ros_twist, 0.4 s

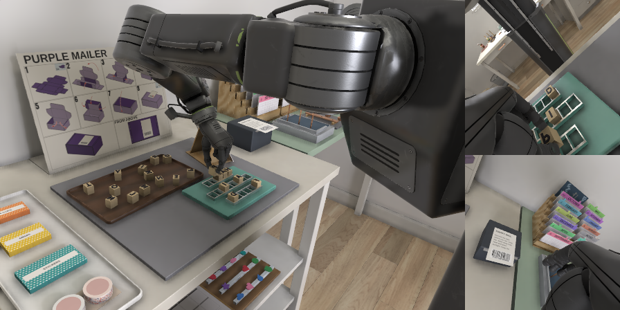R 552 -135 1050, 0 0 -100, 100 0 0, 81, tips 13 -10 103, 18 89 104, 3 90 105, -11 90 102, -24 88 86. L 468 182 870, 0 0 -100, 87 49 0, 7, tips 14 -26 104, 13 -53 105, 5 -38 52, -9 -36 47, -18 -35 43. Base. Camera -247 459 1275, 82 -37 -43, -37 -92 9

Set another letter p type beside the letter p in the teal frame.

right_twist: {linear: {x: 0.000, y: 0.000, z: 0.000}, angular: {x: 0.00, y: 0.00, z: 0.00}}
right_gripper: {position: 0.081}
right_thumb: {thumb_x: 0.000, thumb_y: 0.000, thumb_z: 0.000}
right_index: {index_x: 0.000, index_y: 0.000, index_z: 0.000}
right_middle: {middle_x: 0.000, middle_y: 0.000, middle_z: 0.000}
right_ring: {ring_x: 0.000, ring_y: 0.000, ring_z: 0.000}
right_little: {little_x: 0.000, little_y: 0.000, little_z: 0.000}
left_twist: {linear: {x: 0.001, y: -0.002, z: -0.016}, angular: {x: -0.03, y: 0.01, z: -0.02}}
left_gripper: {position: 0.000}
left_thumb: {thumb_x: 0.000, thumb_y: 0.000, thumb_z: 0.000}
left_index: {index_x: 0.000, index_y: 0.000, index_z: 0.000}
left_middle: {middle_x: 0.000, middle_y: 0.000, middle_z: 0.000}
left_ring: {ring_x: 0.000, ring_y: 0.000, ring_z: 0.000}
left_little: {little_x: 0.000, little_y: 0.000, little_z: 0.000}
cmd_vel: {linear: {x: 0.000, y: 0.000}, angular: {z: 0.000}}
